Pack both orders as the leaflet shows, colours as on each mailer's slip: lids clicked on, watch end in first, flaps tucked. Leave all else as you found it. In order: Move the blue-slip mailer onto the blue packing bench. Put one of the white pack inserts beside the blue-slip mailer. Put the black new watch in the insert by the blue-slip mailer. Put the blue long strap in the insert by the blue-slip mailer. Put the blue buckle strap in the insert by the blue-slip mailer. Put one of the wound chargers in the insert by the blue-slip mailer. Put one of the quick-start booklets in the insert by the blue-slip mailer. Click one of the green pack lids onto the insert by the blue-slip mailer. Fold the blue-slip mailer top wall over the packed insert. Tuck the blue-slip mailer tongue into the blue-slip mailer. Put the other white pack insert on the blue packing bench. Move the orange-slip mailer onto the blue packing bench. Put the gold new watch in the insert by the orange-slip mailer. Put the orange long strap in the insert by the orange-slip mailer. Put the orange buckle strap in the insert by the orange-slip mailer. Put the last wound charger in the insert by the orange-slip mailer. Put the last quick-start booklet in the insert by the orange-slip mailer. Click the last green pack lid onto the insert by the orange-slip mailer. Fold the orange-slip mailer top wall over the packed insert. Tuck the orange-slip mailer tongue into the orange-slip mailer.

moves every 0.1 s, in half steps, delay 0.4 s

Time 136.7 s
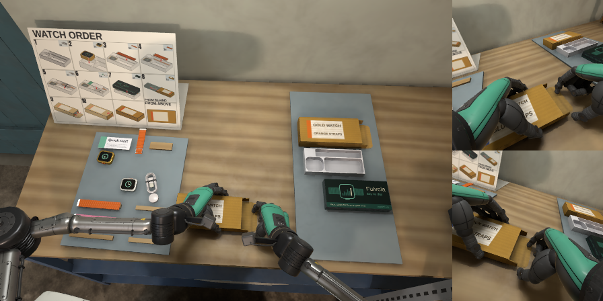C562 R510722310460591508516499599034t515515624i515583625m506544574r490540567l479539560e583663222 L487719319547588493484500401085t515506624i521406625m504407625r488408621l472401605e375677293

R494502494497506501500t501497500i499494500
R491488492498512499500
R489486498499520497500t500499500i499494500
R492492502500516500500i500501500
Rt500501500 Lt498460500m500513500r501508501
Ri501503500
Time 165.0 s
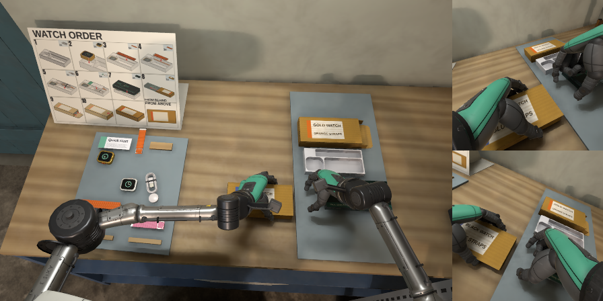C562 R549712325464592484504519598033t515514625i517579625m506544574r490540566l479539559e583662227 L523719327547588494486501401085t515507624i521407626m504408626r487409622l471402606e411676297

R516448525502500492500t500512500i500488500 L493502473
R529456546506500485500t500512500i500488500 L489502455
R540476567510500478500t500512499i500488500 L485502441
R548492578512500475500t500504499i500496499 L485502434e487504502
R551496580513498473500t501515495i502485495m500500498r500500498l500500499 L486504432e490500501
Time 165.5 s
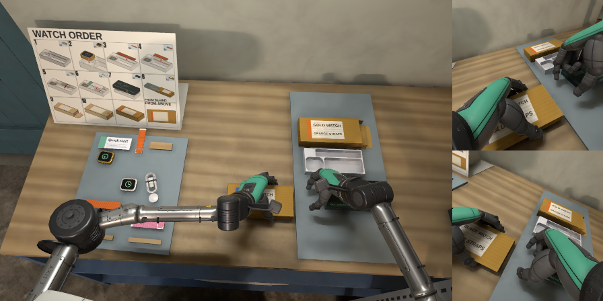C562 R549711326465592484504518598031t515515625i515578625m506544574r490540566l479539559e583662227 L523719327547588494486501401085t516507624i521407626m504408626r488409622l472402606e411677297

R549500579513500473500t500502500i500498500m499500500r499500500l500500501 L486502432
R547502575512500475500m500500501 L484502431
R537514560510500478500t500495502m500500501r500500501e483502541 L486502432
R528524544507502483500t501512496i502487495m500500498r500500498l500500498 L487502437
R515520522506502490500t500501500i500500501m500500499r501500500l500499500 L493502459
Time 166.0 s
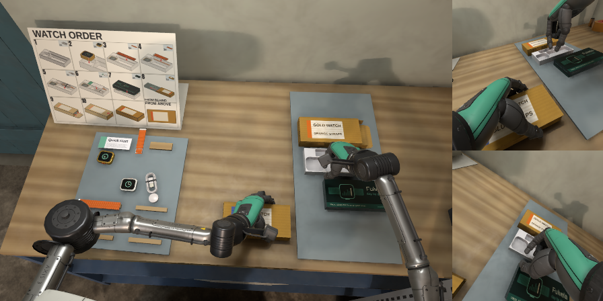C562 R562704344483598492506509599005t515532623i516560624m506544574r490540566l479539559e580665241 L519719311548588494486501401085t516507624i521407626m504407626r488409622l472402606e408678297

R505508507t500506499i501496499m500500499r500500499l500500499 L497502485
Rt501510497i502491497m500500497r500500498l500500498
R500500500500500500500t499496502i499504501m500500501r500500501l500500501
Rt499493502
Rr500500502
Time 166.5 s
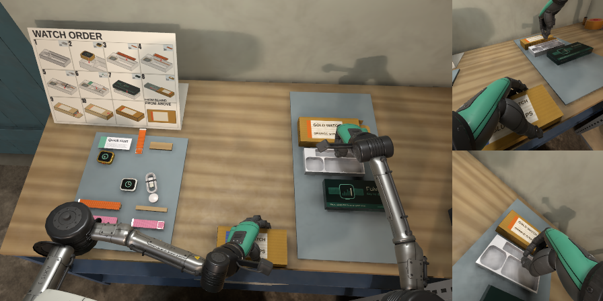C562 R571707358500600499508501600000t516539622i517553623m506544573r490540565l479539559e576666251 L516719295548588494486501401085t516507624i521407626m504408626r488409622l472402606e407680296

Lt499471502i500517501m500509500r500505500l500502501
Lt499490502i500506501m500503500r500502500l500501500
Ri500501500 Lt500501500i500499500m500499500r500499500l500499500
Lt500501500i500499500m500499500r500499500
Lt500501500i500498500m500498500r500498500l499498499
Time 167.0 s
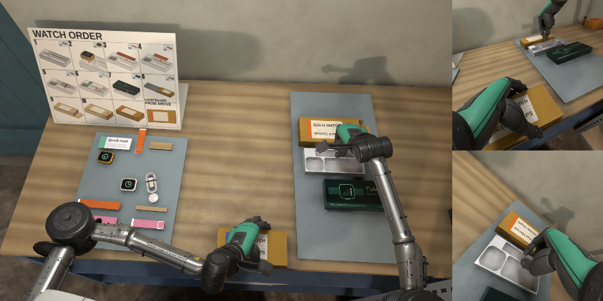C562 R571707358500600500508500600002t515535624i516559625m506544574r490540566l478539560e576666251 L516719295547588494486500401085t516507624i521407626m504407626r488409622l472402606e407680296

Li500498500m500498500r500497500l499498499
Lt500503500i500494500m500493500r500492500l499496498
Li500491499m500489500r500488500l500495497
Lt499502499r500490500
Lt499500500i500497499
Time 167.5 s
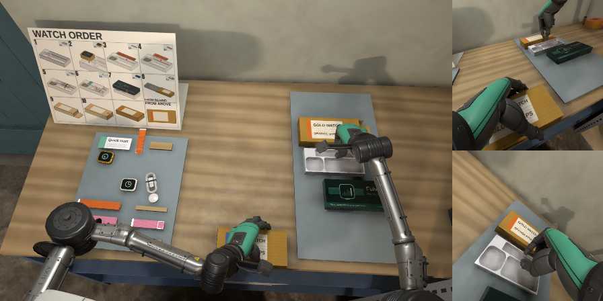C562 R571708358500600500508500600003t515534624i516560625m506544574r490540566l478539560e576666251 L516719295547588493486500401090t516510623i521405626m504406626r488407622l472401605e407680296

Ll500499499
hold
hold
Ll499498499
hold
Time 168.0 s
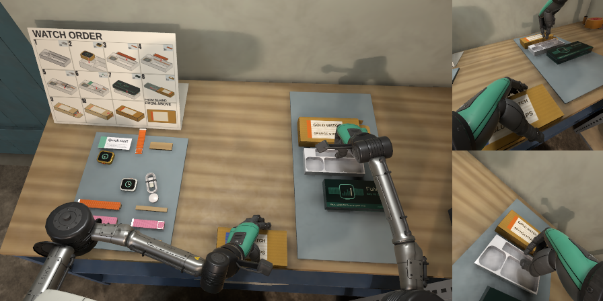C562 R571708358500600500508500600003t515534624i516560625m506544574r490540566l478539560e576666251 L516719295548588493486500401096t515513622i521396625m504394626r487394622l472397603e407681296

Ll499496498
Ll499498499
Ll500499499
hold
hold
hold
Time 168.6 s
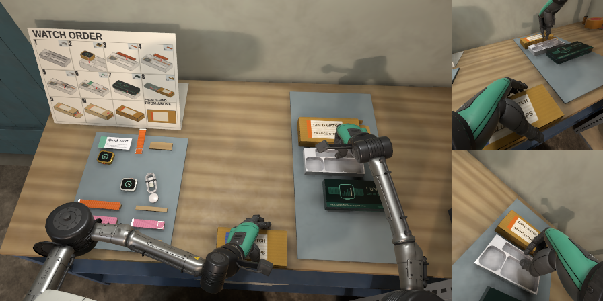C562 R571707358500600500508500600003t515534624i516560625m506544574r490540566l478539560e576666251 L516719295548588493486500401096t515513622i521395624m504394626r487393622l472397603e407681296

Ll499498499
hold
Ll499497498
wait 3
Ll499498499
hold
Ll499497498
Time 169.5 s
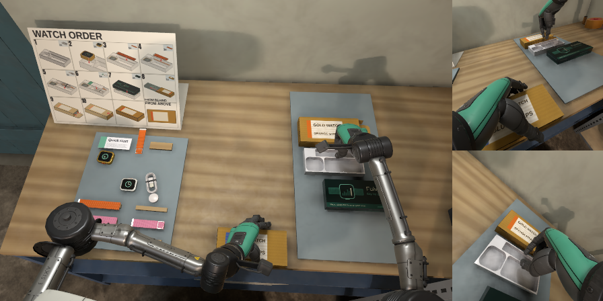C562 R571708358500600500508500600003t515534624i516560625m506544574r490540566l478539560e576666251 L516719295548588493486500401096t515513622i521395624m504394626r487393622l473398604e407681296

Ll500498499
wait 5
R499502497
R499522497501498503500 L500490500e502488504
R499542497 L501478498
R498540499501498503500 L501456498
R498528499 L497436501
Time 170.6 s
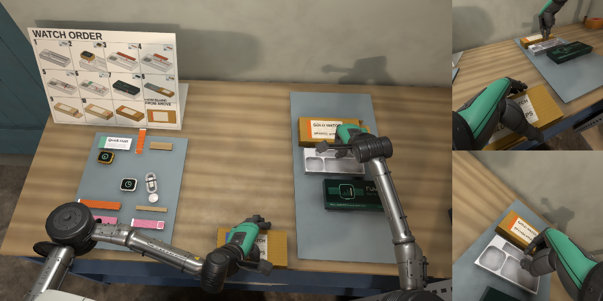C562 R571708358500600500508500600003t515534624i516560625m506544574r490540566l478539560e576666251 L516719295548588493486500401096t515513622i521395624m504394626r487393622l472395602e407681296

R498520499 L488424505501498503500e498462508
R498518499 L473426510501496505500e491458508
R500512500 L445448519499490509500e468468507
R500504500 L420474530500484512500e447480504
L406490536501482514500e437486501
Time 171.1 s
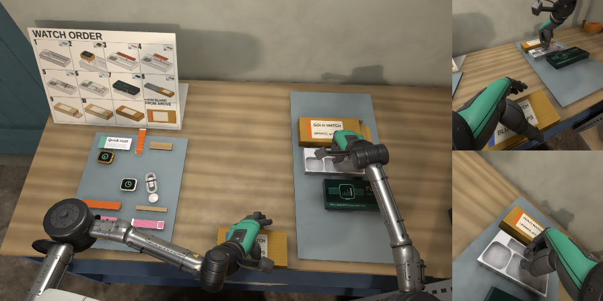C562 R571715358498600500506500600003t515534624i516560625m506544574r490540566l478539560e576668250 L516711295548588493486500401096t515513623i521395624m504394626r487393622l472395602e407676297

L403498537501482514500e435488497
L402500538498480515500e434490494
Ri499502500 L402500538498480515500e433490492
L402502538498482515500e434490487
L402502538498482515500e434490483
